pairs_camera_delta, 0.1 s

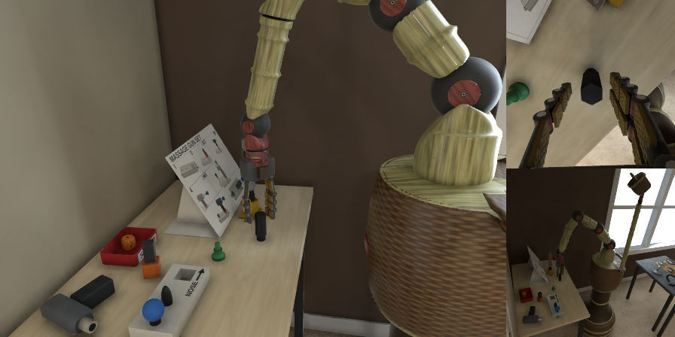R 19 137 1119, 5 94 34, 90 -19 40, 58. Base. Camera 1370, -4 -94 -35

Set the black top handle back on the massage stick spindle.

position x=+1 y=+19 z=+7 rotation rx=+0.5 ry=-0.6 rz=+0.1 grip=-40 | base forward=+0 left=+0 turn_left=+0.0
